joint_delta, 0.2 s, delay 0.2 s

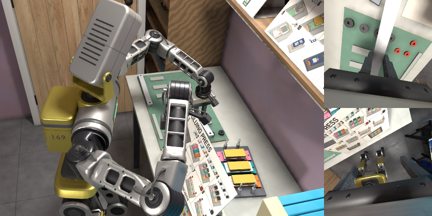R joints 108 41 -64 117 -59 115 -94, 308 -150 419, 0 0 -100, 0 -100 0, 110. L joints 92 59 -109 94 -90 73 -34, 457 324 121, 0 0 -100, -94 -35 0, 25. Torso joints 462. Base. Camera 239 -881 1211, 3 75 -66, 100 1 5

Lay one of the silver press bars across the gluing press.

R500502501501501500500500 L501499501500501501500491 B500500447
